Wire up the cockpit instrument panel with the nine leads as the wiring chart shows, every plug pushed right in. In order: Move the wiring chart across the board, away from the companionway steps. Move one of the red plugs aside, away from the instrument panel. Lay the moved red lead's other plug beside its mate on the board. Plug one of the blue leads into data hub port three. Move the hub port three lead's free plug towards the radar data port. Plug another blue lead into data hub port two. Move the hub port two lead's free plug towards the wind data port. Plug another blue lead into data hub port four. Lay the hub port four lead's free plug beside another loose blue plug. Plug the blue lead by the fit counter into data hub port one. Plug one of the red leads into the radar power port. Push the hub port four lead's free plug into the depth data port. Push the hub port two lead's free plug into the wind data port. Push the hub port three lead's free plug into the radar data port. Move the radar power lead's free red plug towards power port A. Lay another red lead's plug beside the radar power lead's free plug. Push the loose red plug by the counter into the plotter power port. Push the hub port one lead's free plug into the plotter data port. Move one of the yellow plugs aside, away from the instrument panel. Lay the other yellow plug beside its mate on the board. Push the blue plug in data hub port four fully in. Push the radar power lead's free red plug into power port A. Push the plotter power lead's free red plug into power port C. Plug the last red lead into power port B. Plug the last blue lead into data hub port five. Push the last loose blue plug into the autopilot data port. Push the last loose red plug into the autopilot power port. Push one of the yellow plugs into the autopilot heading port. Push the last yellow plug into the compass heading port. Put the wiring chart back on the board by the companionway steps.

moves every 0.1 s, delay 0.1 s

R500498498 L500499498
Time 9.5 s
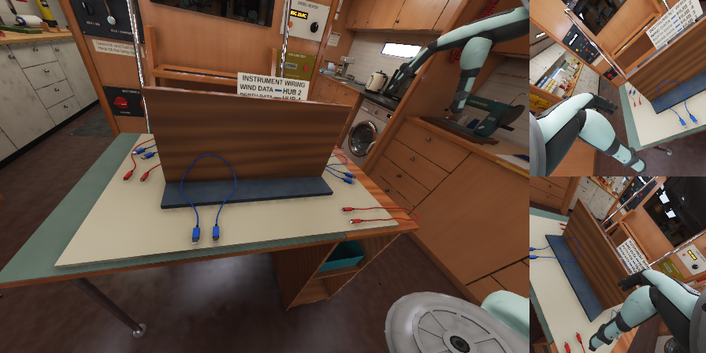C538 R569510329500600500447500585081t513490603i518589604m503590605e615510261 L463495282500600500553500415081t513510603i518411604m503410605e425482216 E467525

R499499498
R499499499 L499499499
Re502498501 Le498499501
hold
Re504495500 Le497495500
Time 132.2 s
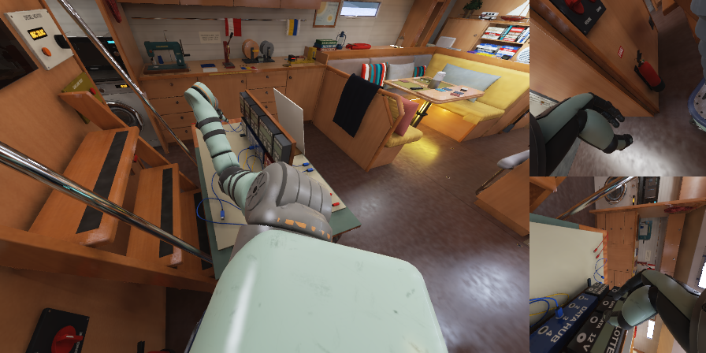C545 R461593426555574539443499582013t513522604i513558605m506536563e481598342 L447719155500600501591500458023t512478604i518443605m504443605e503613130 E425544

R501532450499479500500e530543462
R501532451499478499500
R501532451499478500500 L500499500
R501533451499479500500
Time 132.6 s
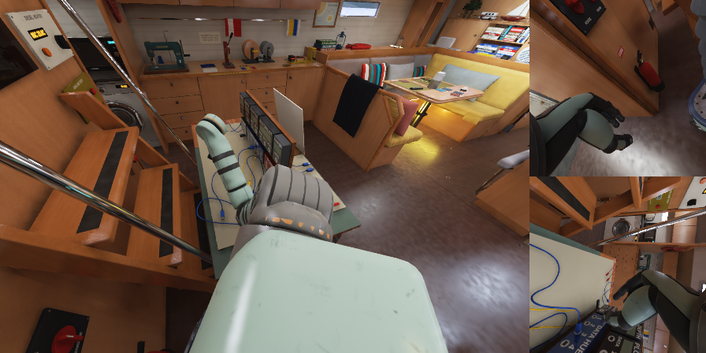C545 R460607405539574555419499559013t513522604i513558605m506536563e494617325 L447719155500600501591500458023t512478604i518443605m504443605e502613130 E425544

R501533451499479500500
R501532451499478500500e559512472
R501532451499478500500e565504477
R501533452499478500500e566495482
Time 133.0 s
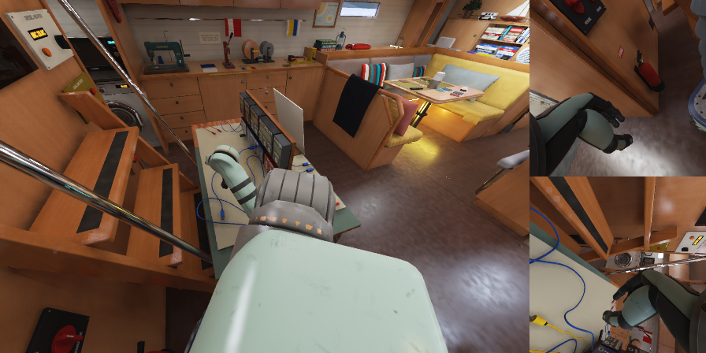C545 R460620386522573564406499534013t513522604i513558605m506536563e515626310 L447719156500600501591500458023t512478604i518443605m504443605e502613130 E425544

R500534452499477500500e562490483
R500535453499477500500
R500534458498480500500
R500533464498484500500
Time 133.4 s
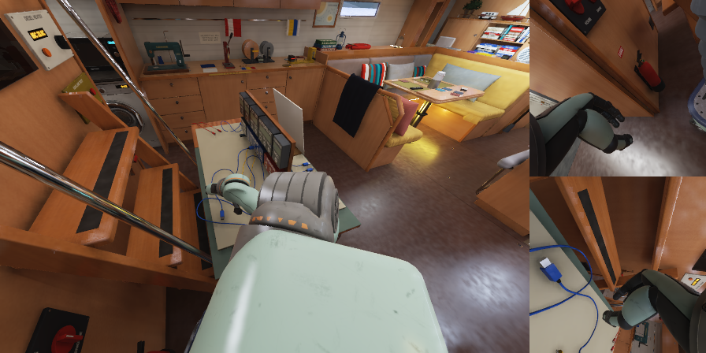C545 R459637363498573568400500498013t513522604i513558605m506536563e540623301 L447719156500600501591500458023t512478604i518443605m504443605e502613130 E425544

R500531476499489500500
R500528487499493500500
R499521495
R499514499
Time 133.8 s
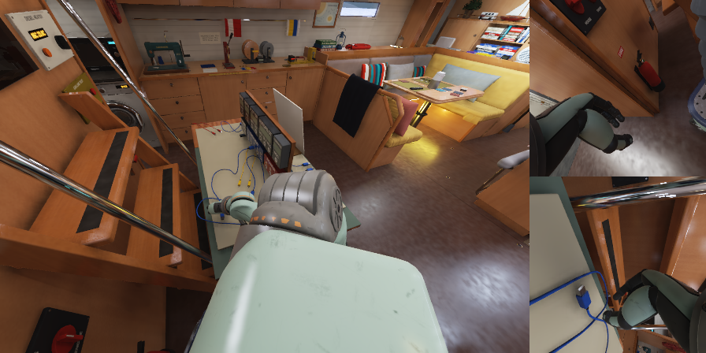C545 R459649354489574566401500484013t513522604i513558605m506536563e549620296 L447719156500600501591500458023t512478604i518443605m504443605e502613130 E425544

hold
R500501500
hold
hold
hold
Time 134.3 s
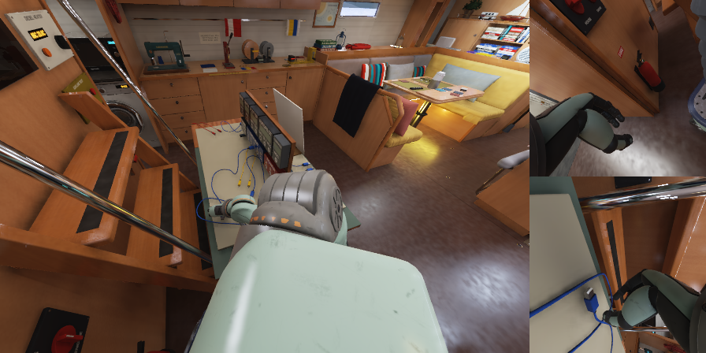C545 R459652354489574566401500483013t513522604i513558605m506536563e549619296 L447719156500600501591500458023t512478604i518443605m504443605e502613130 E425544

hold
R499499501
R498500502
hold
R498499501
hold
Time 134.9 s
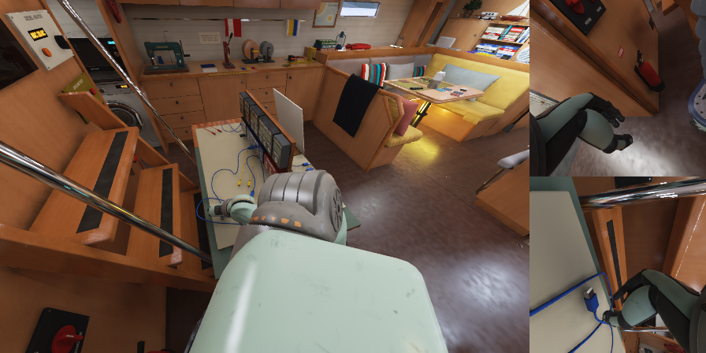C545 R459653354489574566401500483013t513522604i513558605m506536563e549620296 L447719156500600501591500458023t512478604i518443605m504443605e502613130 E425544

hold
R501504500500499500500
R503510499
R503514499500499500500
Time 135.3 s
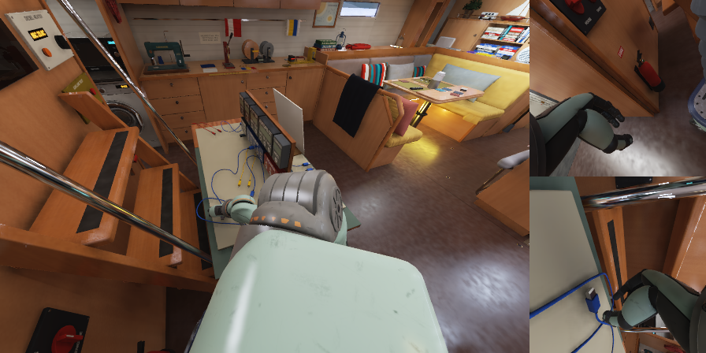C545 R459653354488574566401500483013t513522604i513558605m506536563e549619296 L447719156500600501591500458023t512478604i518443605m504443605e502613130 E425544

R502515499500498500500
R501512500
R500508500
R499504500
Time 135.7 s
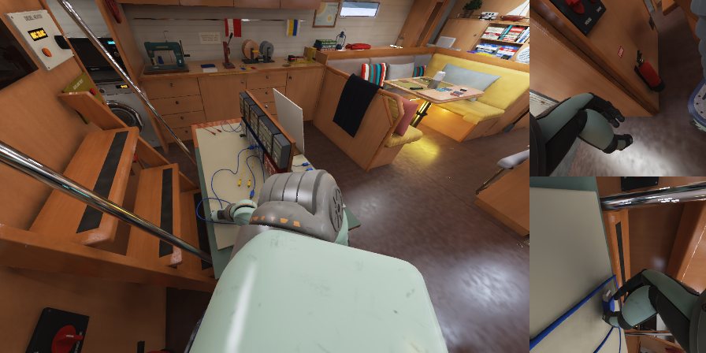C545 R460660354487574566402500481013t513522604i513558605m506536563e551619296 L447719156500600501591500458023t512478604i518443605m504443605e502613130 E425544

hold
Rt501502500i500498500
Rt501504500i500496500
hold
Rt500505500i500496500
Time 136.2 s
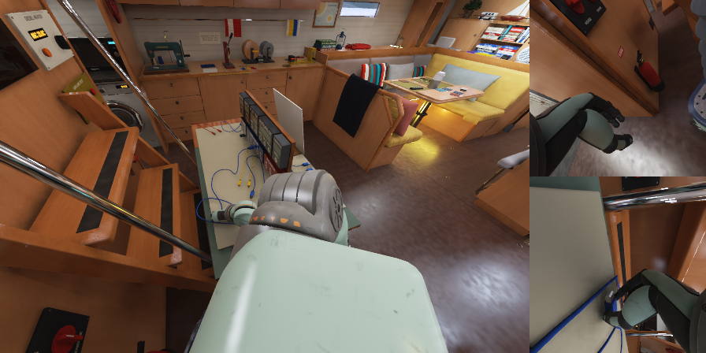C545 R460661354487574566402500481012t512522604i513557605m506536563e550619296 L447719156500600501591500458023t512478604i518443605m504443605e502613130 E425544

Rt501505500i501496500
Rt501505500i501495500
Rt501505500i501495500
R500500501t501505500i501494500
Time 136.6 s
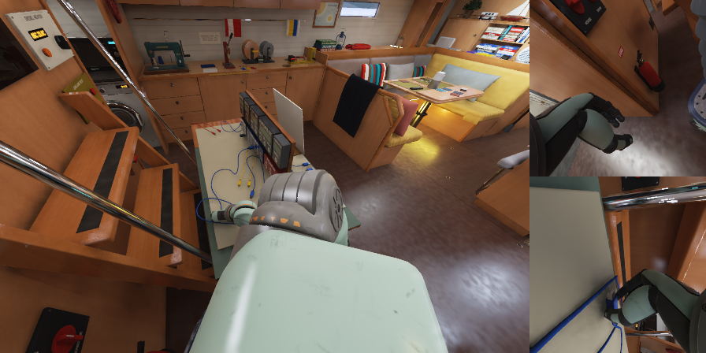C545 R459661354487574566402499481006t512527605i513554606m506536563e551619297 L447719156500600501591500458023t512478604i518443605m504443605e502613130 E425544

Rt501503499i501495499
Rt501509497i502489496m500500498
Rt502514494i503483493m500500497
Rt502515494i503482493
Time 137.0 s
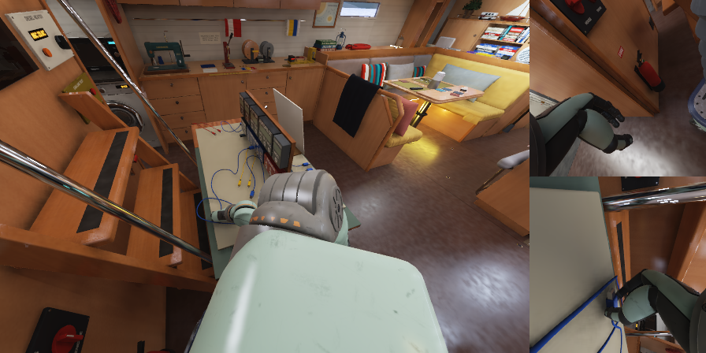C545 R460660354487574566402499481004t513528604i513552606m506537562e551619297 L447719156500600501591500458023t512478604i518443605m504443605e502613130 E425544

Rt502516494m500500497
Rt501515495m500500497
hold
Rm500500497
hold
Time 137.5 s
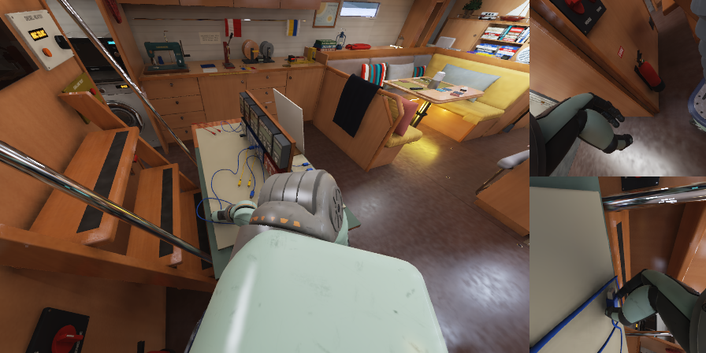C545 R460661354487574566402499481003t512529604i513552605m506537558e551619297 L447719156500600501591500458023t512478604i518443605m504443605e502613130 E425544

hold
R500497501m500500498
R500492501
R499484502t501513496i502485495m500500498e499500499
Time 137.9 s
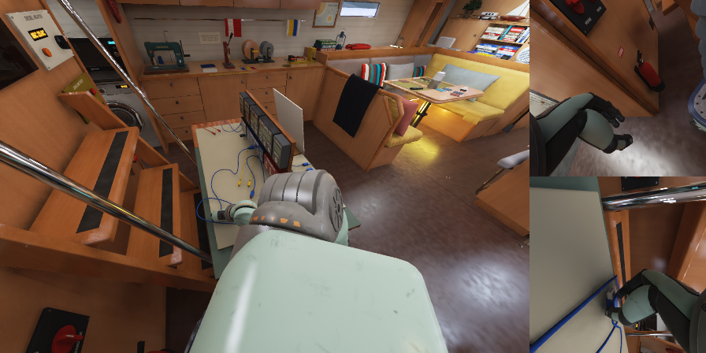C545 R460660354487574566402500481003t512529604i513552605m506537555e551619297 L447719156500600501591500458023t512478604i518443605m504443605e502613130 E425544

R498478505t501508498i501490497m500501498
R494476513t501507498i501492497
R490478523i501492498
R486484535501499500500
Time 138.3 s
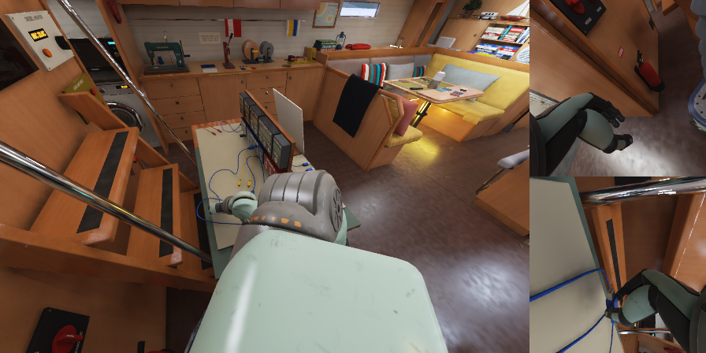C545 R458651358487574566402500481005t512528604i513551605m506538553e550618300 L447719156500600501591500458023t512478604i518443605m504443605e502613131 E425544

R483490543
R482492546500499500500i501491497
R482492547500499500500t502510497i502489496e480491541
R482492546t501512497i502488496e478489538
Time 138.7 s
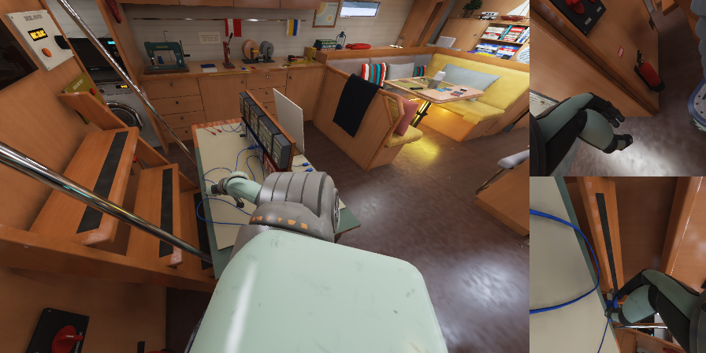C545 R452647374486574566402500479005t512528604i513552606m506538553e544616317 L447719156500600501591500458023t512478604i518443605m504443605e502613130 E425544

R482492545501499500500t501514495i502487495e478486537
R482492546t502516495i503486495e476484535
R482493546500499500500t502517494i503484494e474483533
R482493545500498500500e471481530
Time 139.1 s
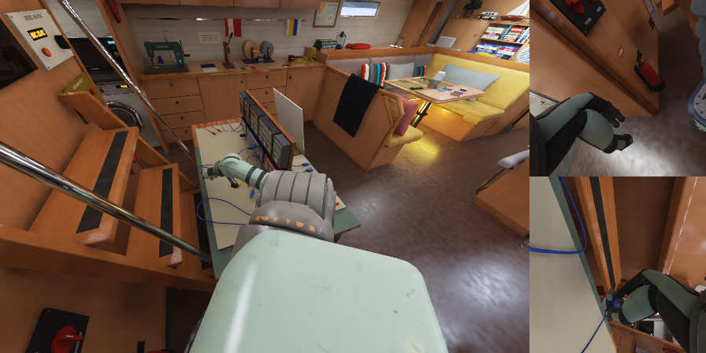C545 R443644397485574566402500478004t512528604i514551605m506538553e534610334 L447719156500600501591500458023t512478604i518443605m504443605e502613130 E425544

R482493545
R483492543501499500500
R485493538
R489495528
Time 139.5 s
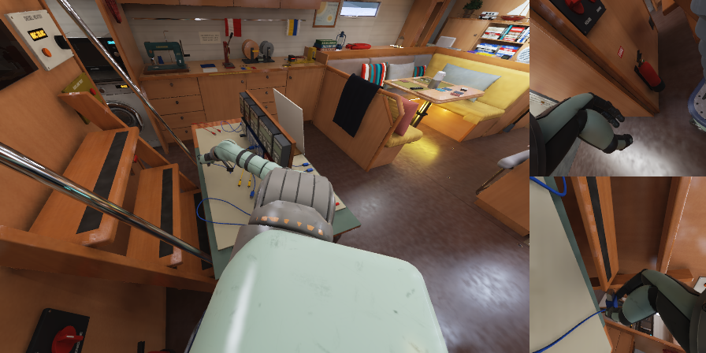C545 R436642415484574566403500476004t512528604i514551605m506538553e520601346 L447719155500600501591500458023t512478604i518443605m504443605e502613130 E425544

R492496517
R496498507501499500500
Rt503514495i501486495
R500499499500500500500t503509497i501491497
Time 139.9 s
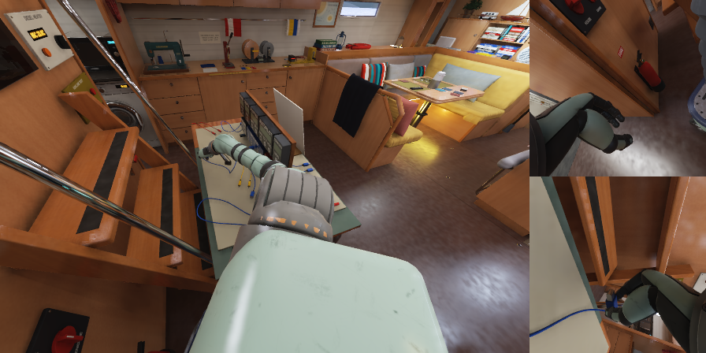C545 R433641424483573566403500475004t512528604i514551605m506538553e511597350 L447719155500600501591500458023t512478604i518443605m504443605e502613130 E425544

Rt503507498i501493498
Rt502508498i501493498
hold
R502498499m500500501 B501500500
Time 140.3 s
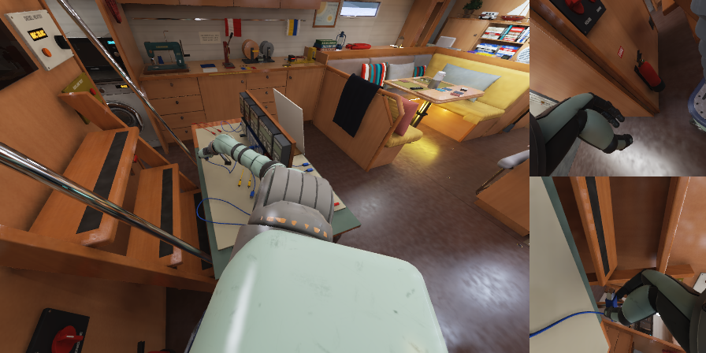C545 R433641424483573566403500475005t513527605i513551605m506538553e511597350 L447719155500600501591500458023t512478604i518443605m504443605e502613130 E425544

R505498499 B504501500
R507498498 B508501500
R507499497 B510501499
R508500497 B512501499
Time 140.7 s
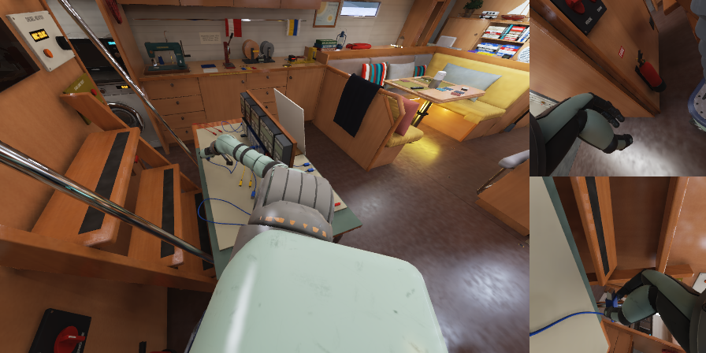C545 R435640423483573566403500475005t513527605i513551605m506538553e512598350 L447719156500600501591501458023t512478604i518443605m504443605e502613130 E425544

R510499497 B513501499
R512498497 B513501499
R512498497 B513501499
R511498497 B512501499
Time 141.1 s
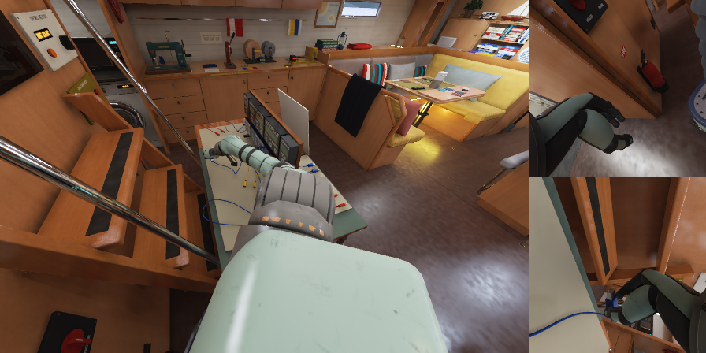C545 R441641422483573566403500475005t513527605i513551605m506538553e519598349 L447719155500600501591500458023t512478604i518443605m504443605e503613130 E425544

R509498498t500508498 B510501500
R507499498 B508501500
R504498498 B505500500
hold
